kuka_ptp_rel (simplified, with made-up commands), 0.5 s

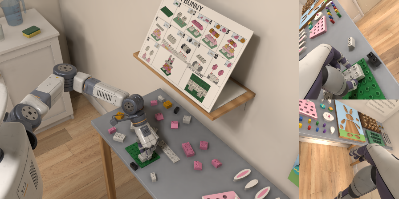R joints 68 62 -42 135 -112 102 -120, 444 -238 1027, 0 0 -100, 100 0 0, 96, tips 15 -12 123, 21 106 124, 4 106 125, -13 107 122, -28 104 102. L joints 48 74 -58 108 97 -53 -34, 483 298 832, -1 0 -100, -52 85 0, 15, tips 15 -26 124, 15 -67 125, 6 -45 63, -10 -42 56, -22 -42 51. Torso joints 623. Base. Camera 449 -612 1944, 4 75 -66, 100 -6 0

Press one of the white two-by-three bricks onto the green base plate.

R: PTP_REL {A1 0.04, A2 -0.34, A3 -0.24, A4 -0.30, A5 -0.26, A6 0.08, A7 -0.08}
L: PTP_REL {A1 0.59, A2 -0.61, A3 -2.79, A4 -1.38, A5 0.04, A6 1.89, A7 -1.26}
L: GRIP(0.0)
